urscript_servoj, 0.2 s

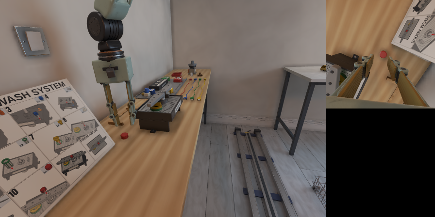R joints 14 38 102 -1 41 -121, 775 -194 882, -1 -1 -100, 95 30 -2, 50. Torso joints 35. Base. Camera 426 307 1162, 31 -87 -39, -95 -30 -7
servoj([0.2507, 0.6604, 1.7745, -0.0140, 0.7187, -2.1144])
rq_move(183)
set_torso([0.035])
set_base([0.000, 0.000, 0.0000])

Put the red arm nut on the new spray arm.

servoj([0.2416, 0.6784, 1.7883, 0.0049, 0.6717, -2.1496])
